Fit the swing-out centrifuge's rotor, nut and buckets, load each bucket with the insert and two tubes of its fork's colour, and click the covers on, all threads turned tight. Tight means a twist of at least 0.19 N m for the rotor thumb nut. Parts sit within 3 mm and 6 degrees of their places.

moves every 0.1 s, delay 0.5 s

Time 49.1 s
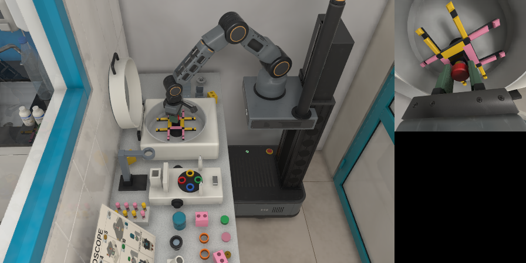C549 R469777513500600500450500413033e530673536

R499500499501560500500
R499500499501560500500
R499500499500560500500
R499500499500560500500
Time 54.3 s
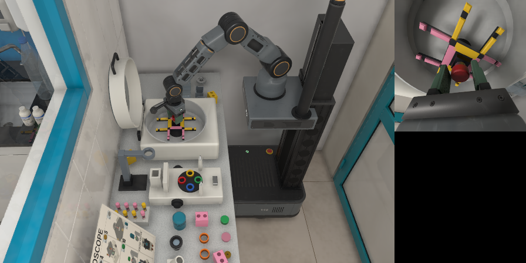C549 R469777513500600500422500562045e529673536

R500500500500445499500
R500499500500444499500
R500500500500444500500
R500500500500444500500
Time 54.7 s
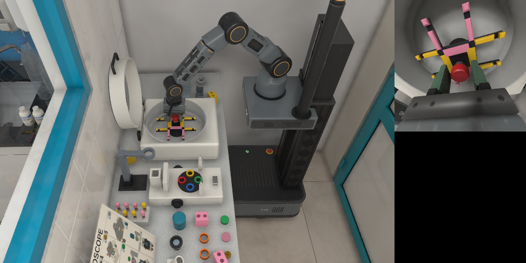C549 R469777513500600500401500486045e530673536

R500500500500446500480
R500500500500455500500
R500500501500466500460
R500500500500481500460
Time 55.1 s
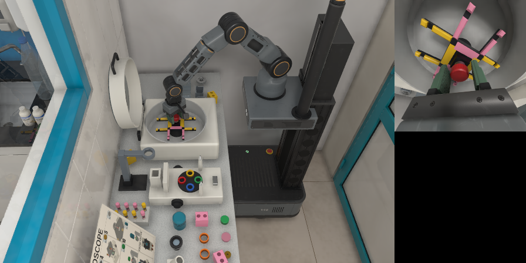C549 R469777513500600500451500413045e530673536

R500500500499493500460
R500500500499499500465
R500500500500503500500
R500500500500516500500
